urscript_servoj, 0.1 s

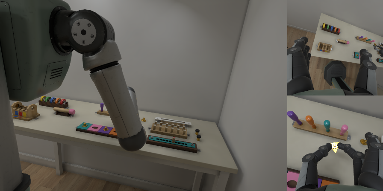R joints -3 23 -7 117 -30 -63 127, 568 -235 112, 69 4 -72, 19 -98 12, 11, tips 0 -17 145, 23 79 144, 0 12 146, -23 88 141. L joints 45 122 -27 139 -46 15 -127, 431 383 439, 62 -18 -77, 2 -97 25, 126, tips 0 76 145, 23 -74 147, 0 -74 147, -23 -74 147. Torso joints 814. Base. Camera -411 -427 520, 95 6 -30, 9 -99 9
servoj([-0.0493, 0.4083, -0.1213, 2.0457, -0.5190, -1.1014, 2.2116]) # right
rq_move(232) # right
set_thumb([0.000, -0.017, 0.145]) # right
set_index([0.023, 0.079, 0.144]) # right
set_middle([0.000, 0.012, 0.146]) # right
set_ring([-0.023, 0.088, 0.141]) # right
servoj([0.7804, 2.1299, -0.4761, 2.4333, -0.8044, 0.2542, -2.2111]) # left
rq_move(0) # left
set_thumb([0.000, 0.076, 0.145]) # left
set_index([0.023, -0.074, 0.147]) # left
set_middle([0.000, -0.074, 0.147]) # left
set_ring([-0.023, -0.074, 0.147]) # left
set_torso([0.814])
set_base([0.000, 0.000, 0.0000])

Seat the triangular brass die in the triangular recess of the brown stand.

servoj([-0.1753, 0.4220, 0.0687, 2.1376, -0.8628, -0.9465, 2.3072]) # right
rq_move(255) # right
set_thumb([0.000, -0.012, 0.143]) # right
set_index([0.023, 0.077, 0.145]) # right
set_middle([0.000, 0.005, 0.143]) # right
set_ring([-0.023, 0.087, 0.141]) # right
servoj([0.7778, 2.1285, -0.4735, 2.4336, -0.8055, 0.2520, -2.2098]) # left
set_base([0.000, 0.000, -0.0001])
